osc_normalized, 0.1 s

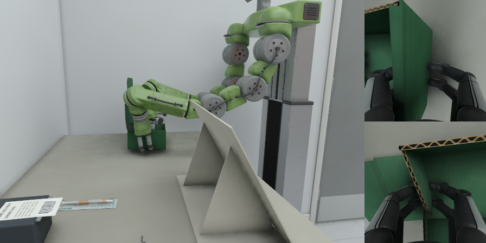R 543 -162 10, 2 1 -100, 15 99 1, 0, tips 18 -1 136, 18 13 138, -18 8 138, -18 -7 138. L 566 80 20, -19 -32 -93, 4 94 -33, 13, tips 18 12 127, 18 -17 126, -18 -17 126, -18 13 131. Base. Camera 605 1213 364, -16 -97 -20, -99 16 1

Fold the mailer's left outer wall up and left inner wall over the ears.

[0.000, 0.000, 0.000, 0.000, 0.000, 0.000, 1.00, 0.000, 0.000, 0.000, 0.000, 0.000, 0.000, 0.000, 0.000, 0.000, 0.000, 0.000, 0.000, 0.000, 0.006, -0.006, -0.009, 0.005, 0.008, 1.00, 0.001, -0.031, -0.018, 0.000, 0.048, -0.026, 0.000, 0.054, -0.027, 0.000, -0.043, -0.036, 0.000, 0.000, 0.000]
